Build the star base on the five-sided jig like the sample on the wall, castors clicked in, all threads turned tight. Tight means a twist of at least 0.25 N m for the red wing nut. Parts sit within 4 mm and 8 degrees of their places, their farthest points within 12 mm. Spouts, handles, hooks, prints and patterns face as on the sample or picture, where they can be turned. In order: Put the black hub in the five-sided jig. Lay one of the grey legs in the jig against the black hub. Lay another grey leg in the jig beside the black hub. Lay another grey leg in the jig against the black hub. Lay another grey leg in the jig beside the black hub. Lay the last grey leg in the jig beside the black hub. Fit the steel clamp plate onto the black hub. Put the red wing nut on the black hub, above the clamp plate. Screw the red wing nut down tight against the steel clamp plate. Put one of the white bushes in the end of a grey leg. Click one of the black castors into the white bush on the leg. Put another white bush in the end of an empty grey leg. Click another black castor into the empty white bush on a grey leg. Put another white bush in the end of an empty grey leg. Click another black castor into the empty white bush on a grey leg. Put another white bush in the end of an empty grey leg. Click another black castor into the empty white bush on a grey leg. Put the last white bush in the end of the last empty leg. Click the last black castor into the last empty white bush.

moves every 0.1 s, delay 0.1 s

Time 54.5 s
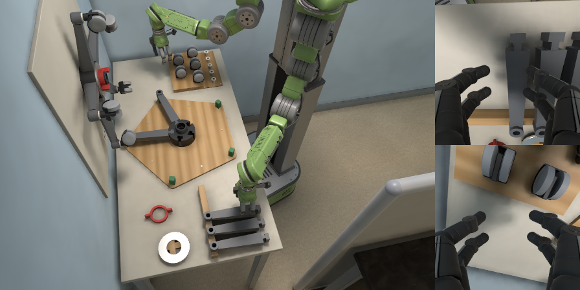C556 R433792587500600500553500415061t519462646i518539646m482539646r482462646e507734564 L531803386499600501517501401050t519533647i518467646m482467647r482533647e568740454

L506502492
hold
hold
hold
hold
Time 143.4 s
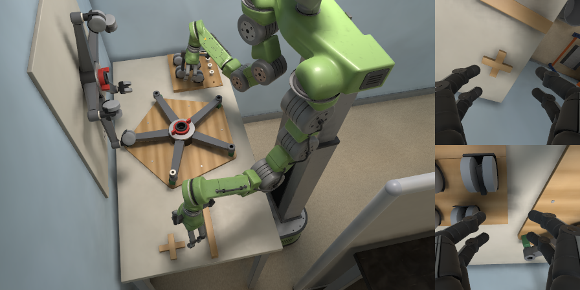C556 R469794559476597494520499402060t518462647i518537647m482537647r482462647e533750506 L477783351483598489555500417078t518547646i518453647m482453646r482547647e547757392

R524505522
R516504515
R509503507
hold
hold
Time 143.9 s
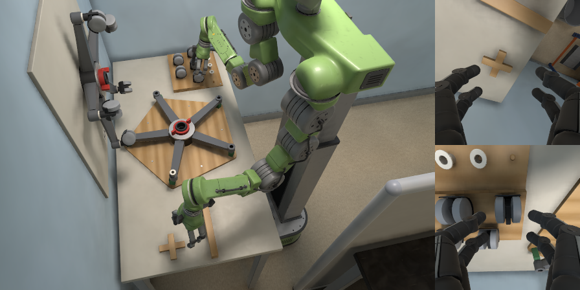C556 R479796569476597495520499402060t518462647i518537647m482537647r482462647e534750508 L477783351483598489555500417078t518547646i518453647m482453646r482547647e547757392

hold
hold
hold
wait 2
R501507499
R501514499
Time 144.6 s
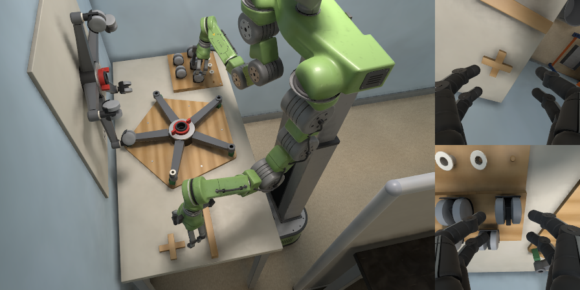C556 R479796569477597495520500402060t518462647i518537647m482537647r482462647e534750508 L477783351483598489555500417078t518547646i518453647m482453646r482547647e547757392

R502520499
R502521499
R502517499
R501512499501501500500
R501506500
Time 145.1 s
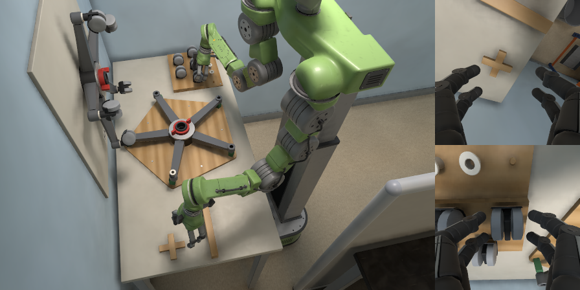C556 R480806569477597495520500402060t518462647i518537647m482537647r482462647e534752507 L477783351483598489555500417078t518547646i518453647m482453646r482547647e547757392

hold
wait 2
R502500500t500506500i500494500m500494500r500506500
R502500500500499500500t500511500i500489500m500489500r500511500
Rt500512500i500488500m500488500r500512500
Rt500504499i500493499m500493499r500507499
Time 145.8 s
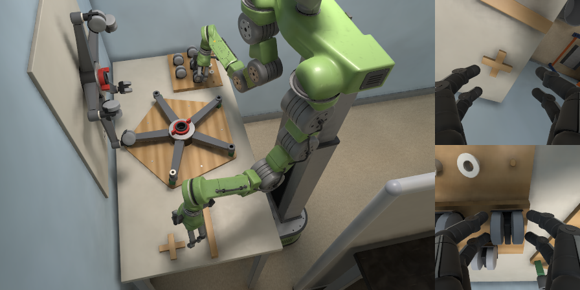C556 R480807569477597496520500402050t518468647i518533647m482533647r482467647e535753506 L477783351483598489555500417078t518547646i518453647m482453646r482547647e547757392

Rt500519494i500472490m500473490r500527490
Rt500535484i500452474m500452474r500548474
Rt500544475i500443460m500443460r500557460
R501498499
R501490499
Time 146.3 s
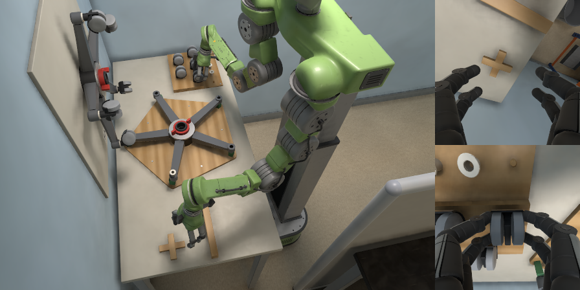C556 R480807569477597495520500402038t518473646i518527646m482527646r482473646e535753507 L477783351483598489555500417078t518547646i518453647m482453646r482547647e547757392

R500480498r500555462
R493473492500498501500e499490500 Le500501500
R484471482500495501500
R475475471499491500500
R468480462499489500500
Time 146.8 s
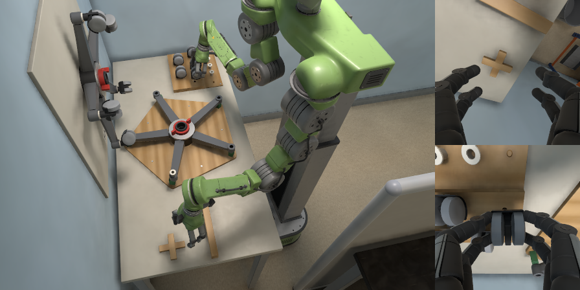C556 R477798566477597495523501403038t518474645i518527646m482527646r482474645e534750506 L477783351483598488555500417078t518547646i518453647m482453646r482547647e547757392

R466484458500488500500
R467485456500487500500
R469484454500486500500
R471484452499486500500
R474485451499487500500
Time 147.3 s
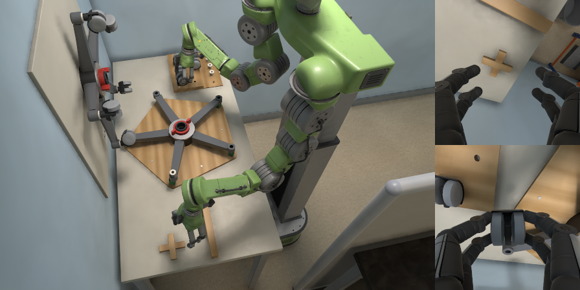C556 R460789544479597491544501410038t518474645i518527646m482527646r482474645e532748504 L477783351483598489555500417078t518547646i518453647m482453646r482547647e547757392

R477487450499487500500
R479489448500486500500
R481491446500485500500
R485493445499485500500
R488494445499486501500
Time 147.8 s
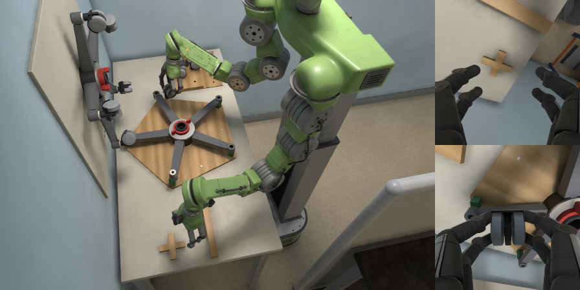C556 R448784518483598487564501423038t518474645i518527646m482527646r482474645e528746502 L477783351483598489555500417078t518547646i518453647m482453646r482547647e547757392

R491495444499486501500
R494496443500486500500
R498496443500486500500
R501495443499486500500
R504495443499486500500
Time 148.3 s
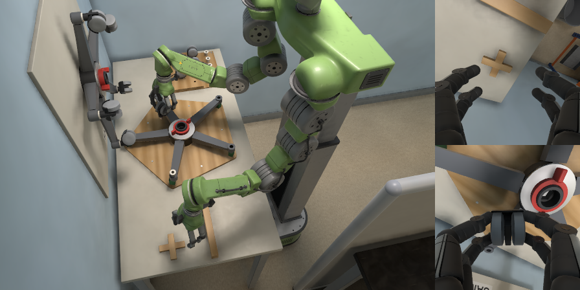C556 R444781489487598484581501441038t518474645i518527646m482527646r482474645e524745499 L477783351483598489555500417078t518547646i518453647m482453646r482547647e547757392

R506495443499486500500
R509495444500487500500
R511495444500487500500
R514495445499487500500
R516496445499488500500e495495486 Le499501500
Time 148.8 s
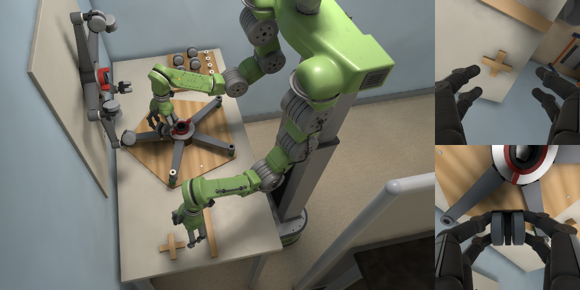C556 R447779456492598482594501465038t518474645i518527646m482527646r482474645e520744491 L477783351483598489555500417078t518547646i518453647m482453646r482547647e547757392

R518496446499488500500
R519495447499488500500
R518495453499490500500
R517497460500491500500
R513498472500494500500
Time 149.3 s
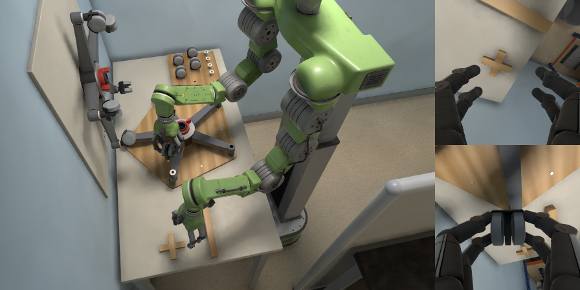C556 R455777432496598481598501482038t518474645i518527646m482527646r482474645e518742484 L477783351483598489555500417078t518547646i518453647m482453646r482547647e547757392

R509498482499496500500
R504498492
hold
hold
hold
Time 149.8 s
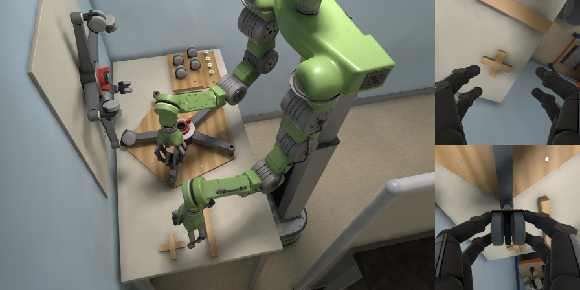C556 R459777423497598480599501489038t518474645i518527646m482527646r482474645e518742481 L477783351483598489555500417078t518547646i518453647m482453646r482547647e547757392

R501499501
R501500501
R500505501500499499500
R499511502501498498500
R499513502
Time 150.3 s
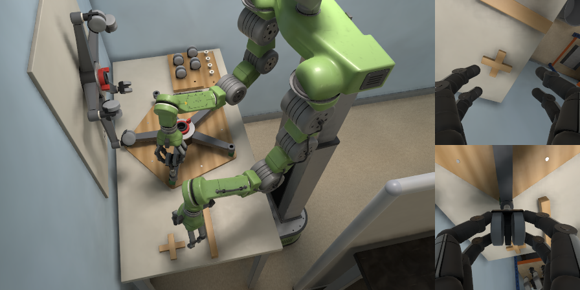C556 R459779423499598481600499490038t518474645i518527646m482527646r482474645e517742481 L477783351483598489555500417078t518547646i518453647m482453646r482547647e547757392

R500511501
R500511501500500500500t500541477i500443460
R501512502
R501513502501500500500
R501513501501500500500
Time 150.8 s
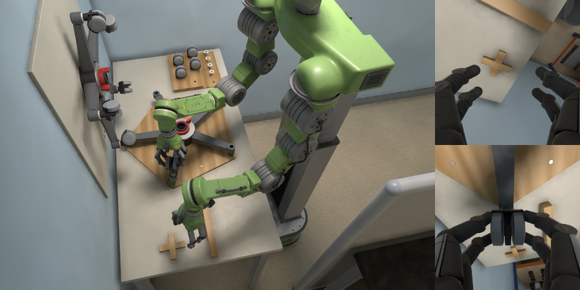C556 R459786423500598482600498491038t518474645i518527646m482527646r482474645e517744481 L477783351483598489555500417078t518547646i518453647m482453646r482547647e547757392

R501514501501500500500
R501516501
R501519501
R501521501502500499500
R501518501
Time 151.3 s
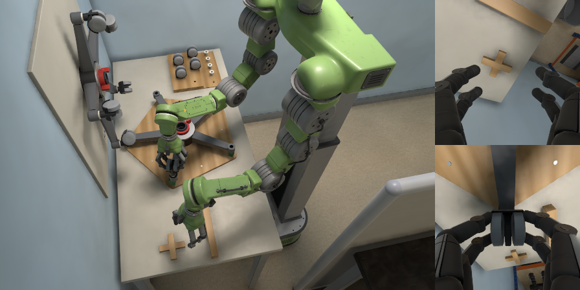C556 R459790423499598482600499491038t518474645i518527646m482527645r482474645e518746481 L478783351483598489555500417078t518547646i518453647m482453646r482547647e547757392

hold
hold
R502505502500500500500
R501501502499500500500
R499501502
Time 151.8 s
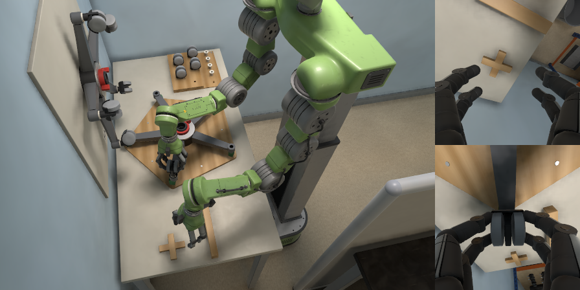C556 R459791423499598481600499491038t518474645i518527646m482527645r482474645e518746481 L478783351483598489555500417078t518547646i518453647m482453646r482547647e547757392

R497500502
R495500502
R495501502
R497501501
hold
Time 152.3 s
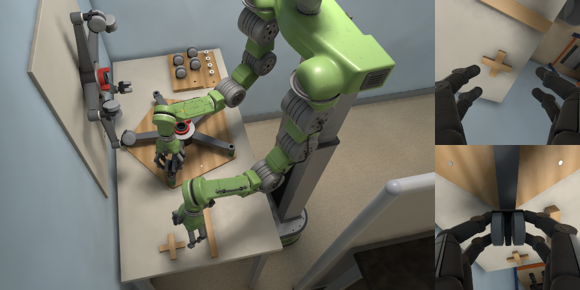C556 R457791424500598481600498491038t518474645i518528646m482527645r482474645e517746481 L478783351483598489555500417078t518547646i518453647m482453646r482547647e547757392

hold
R500506501502500500500
R500512501503500500500
R500518501504500500500
R500522501504501499500
R500523501
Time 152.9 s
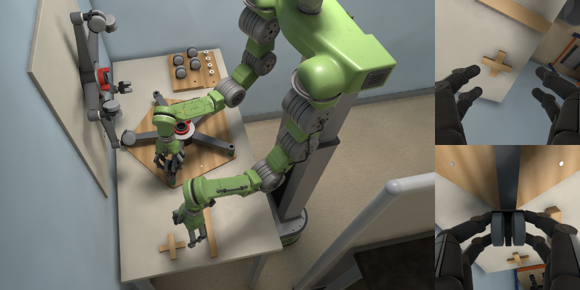C556 R456792423499598483600499491038t518474645i518528646m482528645r482474645e516746480 L478782351483598489555500417078t518547646i518453647m482453646r482547647e547757392

hold
R500522501503500499500i500443461m500443463r500554464
R500520501
R500512502500501499500
R500503502498501500500
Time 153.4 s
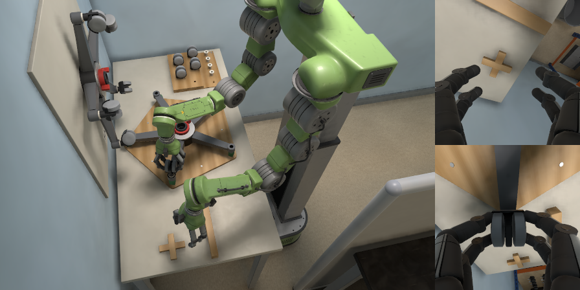C556 R457792423500599483600499491038t518475645i518528646m482528644r482475644e516746480 L478782351483598488555500417078t518547646i518453647m482453646r482547647e547757392

R499502502
R499501501500500500500
R499501501500500500500
hold
hold
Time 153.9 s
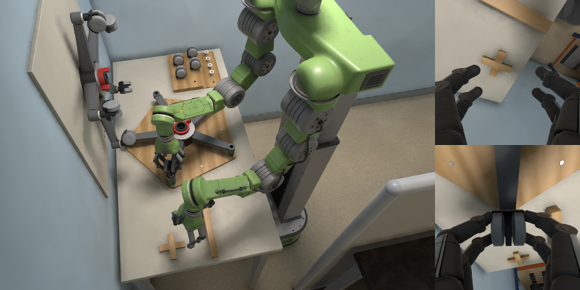C556 R456792424500598481600498491038t518475645i518528646m482528645r482474645e516746481 L477783351483598489555500417078t518547646i518453647m482453646r482547647e547757392

hold
R500503501t500532485i500453475m500453476r500545476
Rt500512496i500481495m500482495r500518495
Rt500499500i500500501m500500501r500500501
R501502501t500499500i500501500m500501500r500499500
Rt500498500r500499500
R501501501t500498500i500501500m500501500r500499500
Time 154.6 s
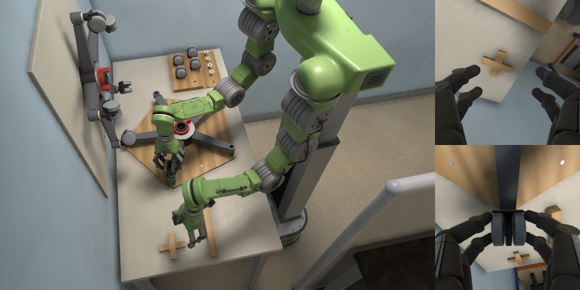C556 R456792424500598481600498491043t518472645i518531646m482531646r482472646e516746481 L477783351483598489555500417078t518547646i518453647m482453646r482547647e547757392

R501491501t500495500i500504500m500503500r500495500
R501480503t500495501i500504500m500505500r500493500
R499469508499501500500t500496501m500504501r500494501
R497465517499503500500t500497501m500502501r500497501
R493474534499506500500
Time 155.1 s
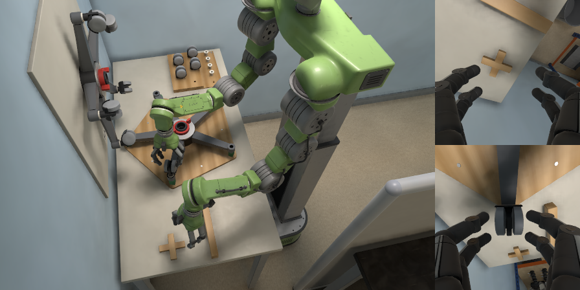C556 R455783426500598480599498490053t518466646i518535646m482535646r482465646e516744481 L477783351483598489555500417078t518547646i518453647m482453646r482547647e547757392

R490487549499508500500
R488499558499510500500
R486503559499511500500
R486506559499511501500
R486507558499511501500
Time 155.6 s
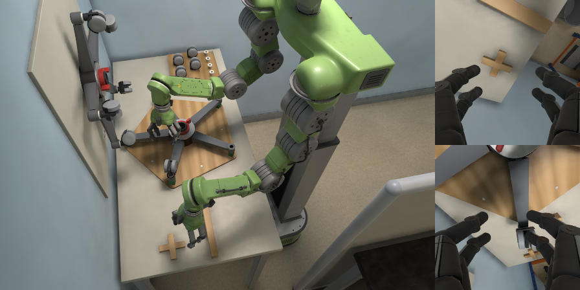C556 R449779451496597478597498474054t518465646i518535646m482535647r482465646e519743490 L477783351483598489555500417078t518547646i518453647m482453646r482547647e547757392

R488507558499511501500
R490506559499511501500
R492506559499511501500
R494506559499512501500e505499511 Le499501500
R497506559499512501500
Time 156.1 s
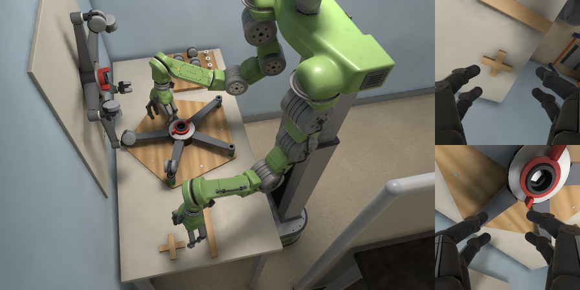C556 R443782483489597476589498454054t518465646i518535646m482535647r482465646e523745498 L477783351483598489555500417078t518547646i518453647m482453646r482547647e547757392

R500506560499513501500
R503506560499513502500
R506506558499513502500
R510506558499513502500
R512505558500513502500
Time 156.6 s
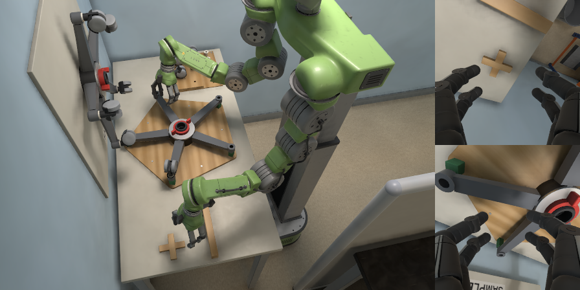C556 R444785514481595476576499435054t518465646i518535646m482535647r482465646e526747503 L477783351483598489555500417078t518547646i518453647m482453646r482547647e547758392

R516506557500513501500
R519506555499513501500
R523506554499514502500
R526505553500514502500
R530505551500513502500
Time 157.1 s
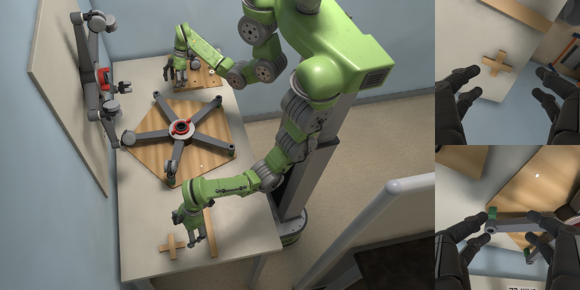C556 R453788539474594479561499420054t518465646i518535646m482535647r482465646e528747507 L477783351483598489555500417078t518547646i518453647m482453646r482547647e547758392

R532505549500513502500
R535506548500513502500
R537506546500513501500
R540506543499513501500
R541506541500512502500
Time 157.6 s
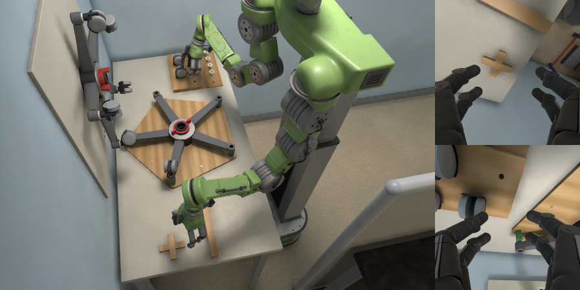C556 R472791566465593485539499408054t518465646i518535646m482535647r482465646e532749511 L477783351483598489555500417078t518547646i518453647m482453646r482547647e547758392

R543510539500512502500
R543515536500511501500
R537521529500510501500
R529524522501507501500
R517523511501504500500
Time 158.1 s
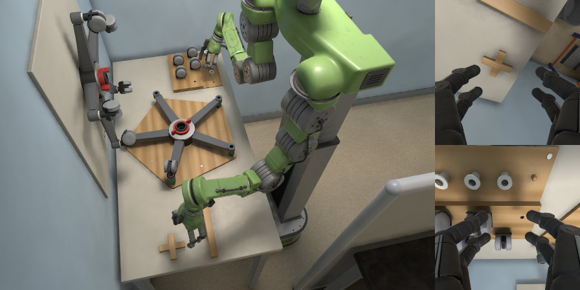C556 R490799582460591490522500403054t518465646i518535646m482535647r482465646e535750514 L477783351483598489555500417078t518547646i518453647m482453646r482547647e547758392

R507517504
R501509500
R500503499
hold
hold
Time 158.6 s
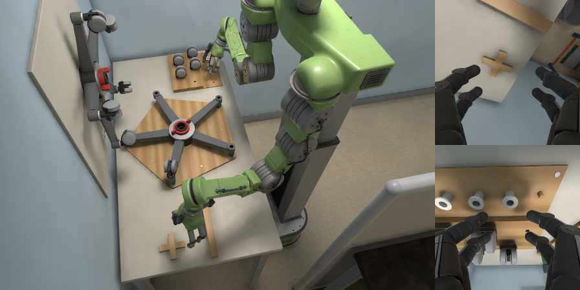C556 R492805584460591492520500402054t518465646i518535646m482535647r482465646e536752515 L477783351483598489555500417078t518547646i518453647m482453646r482547647e547758392

R502506498t500502500i500498500m500497500r500503500
R502513497t500508500i500492500m500492500r500508500
R502518496499501500500t500504499i500494499m500493499r500507499e501511497
R502518498t500519495i500472492m500472492r500528492e501518498 Le501497501
R501515499t500503500i500498500m500497500r500503500e500518499 Le502495501
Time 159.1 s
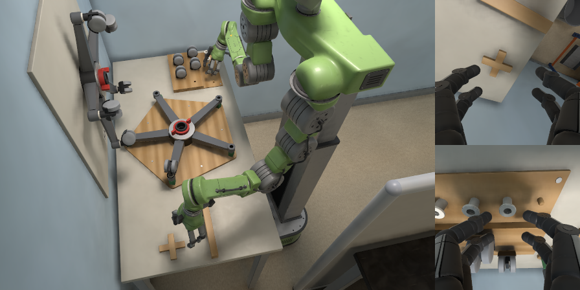C556 R493811583460591492520500402042t518471646i518528646m482528646r482472646e536753514 L477783351483598489555500417078t518547646i518453647m482453646r482547647e547758392

R501510501i500501501m500501501r500499501e500511499 Le502494501
R501507500t501496503i500508504r500491504e500506499
Ri500503501m500504501
R501499499i500500501
hold
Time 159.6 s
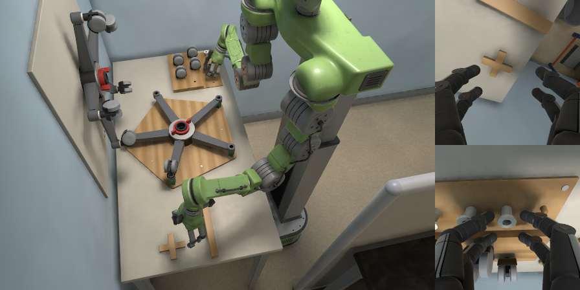C556 R493815583460591492520500402035t519475647i518526646m482524646r482475647e536759514 L477783351483598489555500417078t518547646i518453647m482453646r482547647e547756392

hold
hold
Rt500507500i500494500m500495501r500507500
R500500501501499501500t500512500i500489500m500490501r500512500
Rt500513500i500487500m500488500r500513500
Rt500506499i500494499m500494499r500507499
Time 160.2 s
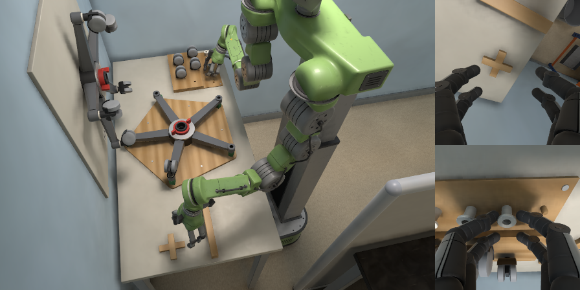C556 R493815583460591492520500402019t519483647i518518647m482519647r482483647e536759514 L477783351483598489555500417078t518547646i518453647m482453646r482547647e547756392

Rm500494499r500504499
Rt499505498i500494497m500495498r500505498
Rt499508497i500489496m500491496r500509496
Rt500510496i500485495m500489495r500512495
hold
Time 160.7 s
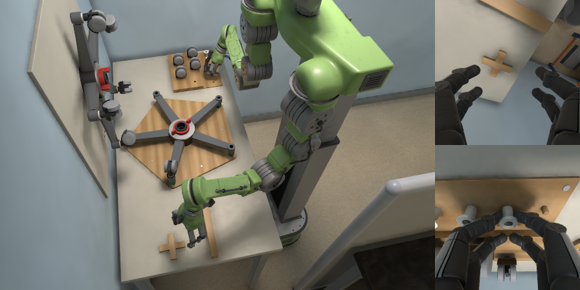C556 R493815583460591492520501402011t518487646i518515646m482508644r482493644e536759514 L477783351483598489555500417078t518547646i518453647m482453646r482547647e547756392

R501497500t500508497i500488496m500496499r500504498
R501489500t500505498i500493497m500500501r500499500
R501478500i500494498m500502501r500498501
R500464499
R496456496t500504499
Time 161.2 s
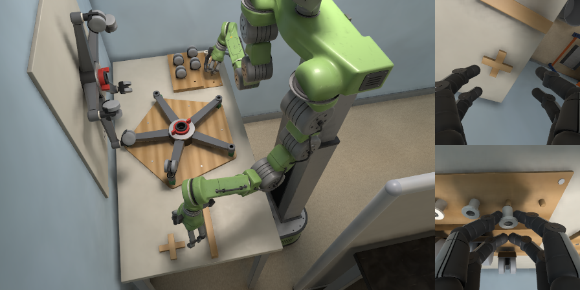C556 R493809583460591492520501402012t518487647i518515647m482508645r482493644e536758514 L477783351483598489555500417078t518547646i518453647m482453646r482547647e547756392

R483459487t500505498i500492497m500499499r500502499
R468469476499500500500t500506498i500490497m500497499r500503499
R459481469t500508497i499489496m500496498r500504498
R456490466499500501500i499488495m500495498r500505498
R456496462t500510497i499487495m500494498r500506498
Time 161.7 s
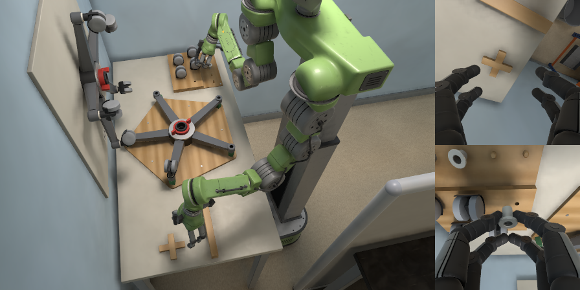C556 R477793572460591492520500402011t518487647i518514647m482508644r482494644e534756510 L477783351483598489555500417078t518547646i518453647m482453646r482547647e547756392

R457498461t500510496i499486495m500494498r500506498
R459498459499500501500i499487495
R462499458i499486494r500506497
R463499456
R464499455
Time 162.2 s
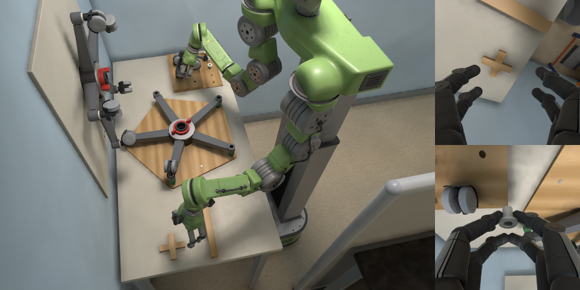C556 R458792553460591492520500402010t518488647i518514646m482507644r482495644e533758505 L477783351483598489555500417078t518547646i518453647m482453646r482547647e547756392

R466499453499499501500
R468499453
R470500451498500502500i499487495
R472499450
R473498449
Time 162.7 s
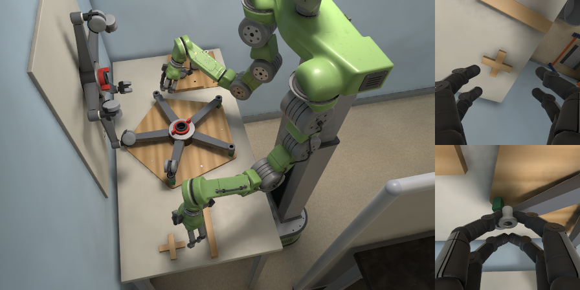C556 R440792528459591490520499402010t518488647i518514646m482507644r482495644e532759503 L477783351483598489555500417078t518547646i518453647m482453646r482547647e547756392

R475498448
R477500447
R479499447i499487495
R480499446i499487495
R479499446498500501500i499487495
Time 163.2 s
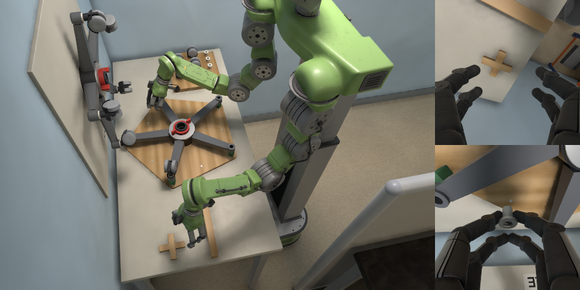C556 R428792501459591491520499402010t518488647i518514646m482507644r482495644e527759500 L477783351483598489555500417078t518547646i518453647m482453646r482547647e547756392

R475499449i499487495
R470498453i498487495
R464499457i498487495
R459501461i498487495
R461503467i498487495
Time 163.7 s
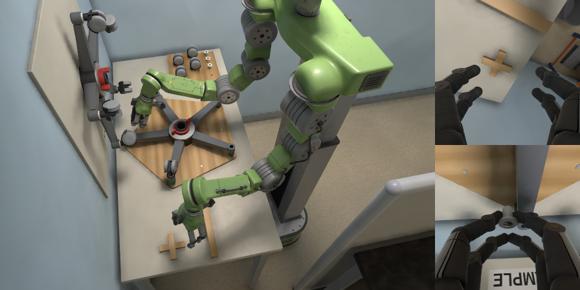C556 R412792477458590489520498402010t518488647i518514646m482507644r482495644e514757495 L477783351483598489555500417078t518547646i518453647m482453646r482547647e547756392

R467505474i498487495
R477505482i498487495
R485504489i498487495
R493502495i498487495
Rt500507497i498491497m500498499r500501499
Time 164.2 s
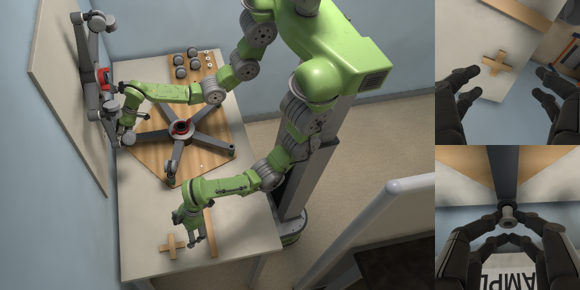C556 R399795465458590489520497402010t518488647i518514646m482507644r482495644e499751489 L477783351483598489555500417078t518547646i518453647m482453646r482547647e548756392

Rt500504498i498494498m500502500r500498500
Ri498494498
Ri498494498
Ri498494498
R501500501499500501500i498494498
R501501501499500504500i498494498
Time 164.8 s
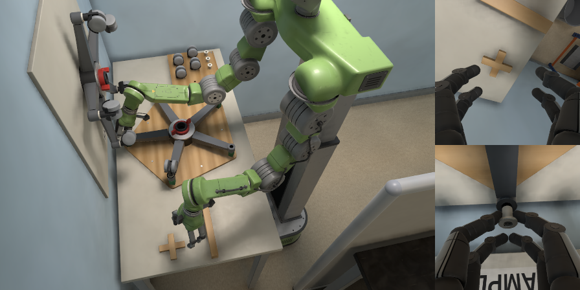C556 R399795465458590489520497402012t518487647i518514647m482509644r482493644e499751489 L477783351483598489555500417078t518547646i518453647m482453646r482547647e548756392

R501502501499500505500i498494498
R502501501499500504500i498494498
R501500501i497494498
Ri497494498
Ri497494498
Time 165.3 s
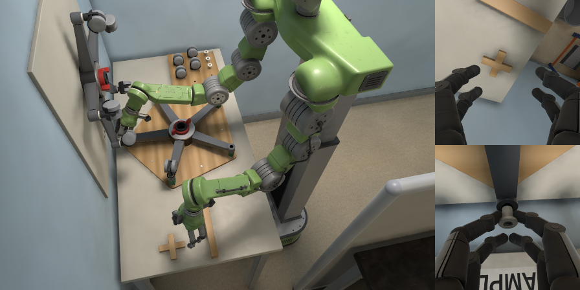C556 R399795466453588487520497402012t518487647i518514647m482509644r482493644e502753490 L477783351483598489555500417078t518547646i518453647m482453646r482547647e548756392

Ri497494498
Ri497494498
Ri497494498
R502501500i497494498
R502502500i497494498
R501504500i497494498
R501504501i497494498
Ri497494498
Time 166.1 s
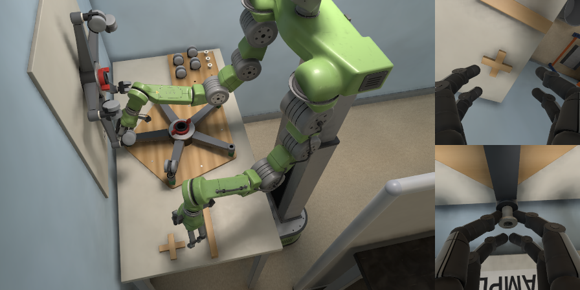C556 R399796466453588488520497402011t518487647i518514647m482509644r482493644e502753490 L477783351483598489555500417078t518547646i518453647m482453646r482547647e548756392

Rt501505498i497493498m500499500r500501500
Rt501506498i497492497m500498500r500502500
Rt501507497i497490496m500496499r500503499
Rt500503499i498495499m500499500r500501500
R501502500t499500500i500500501m500501500r500499500
Rt500499500i500501500m500502500r500498500
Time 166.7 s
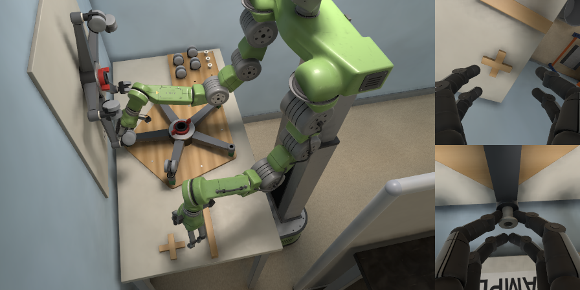C556 R399797466453587488520497402012t519487646i518515647m482508644r482494644e502753490 L477783351483598489555500417078t518547646i518453647m482453646r482547647e547756392

R501501500t500498500i500501500m500503500r500497500
Rt500497500i500502499m500503500r500497500
Rt500496500i500503499m500504500r500497500
R501495501t500489500i500509499m500510501r500489501
R501485501t500481501i500513500m500517502r500482502
